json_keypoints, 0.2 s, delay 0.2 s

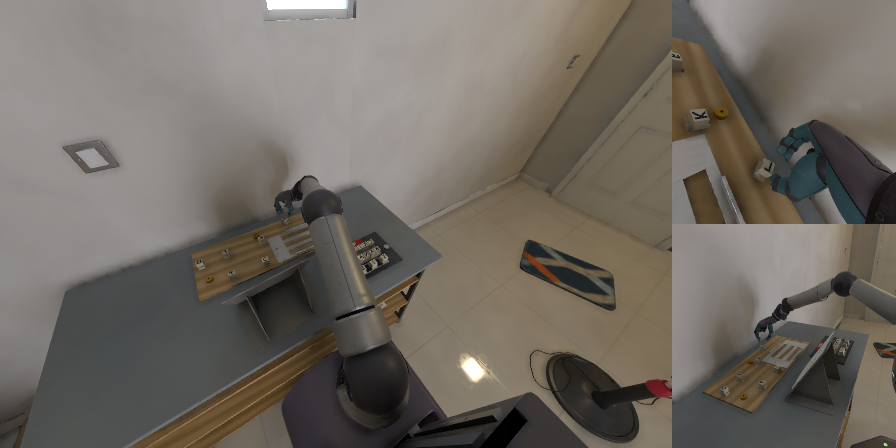R 802 -83 831, 14 8 -99, 84 51 16, 30, tips 15 24 124, 24 69 125, 6 70 126, -10 40 66, -21 40 59. Base. Head -31 44. Camera 14 111 1518, 61 -37 -70, -51 -86 0
{"arm": {"points": [785.8, -92.4, 949.2, 781.1, -95.5, 826.7, 823.3, -69.8, 834.6], "thumb": [14.9, 24.3, 124.5], "index": [23.8, 69.1, 125.3], "middle": [6.5, 69.6, 125.6], "ring": [-9.8, 40.2, 65.9], "little": [-21.0, 39.5, 59.5]}, "base": [0.0, 0.0, 0.000], "head": [-0.537, 0.776]}

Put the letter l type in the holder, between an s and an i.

{"arm": {"points": [794.4, -85.1, 918.4, 788.5, -87.8, 796.0, 830.8, -61.6, 803.7], "thumb": [14.6, 24.3, 124.5], "index": [23.9, 69.8, 125.1], "ring": [-9.9, 40.3, 65.7], "little": [-20.7, 39.5, 59.5]}, "base": [0.0, 0.1, 0.000]}
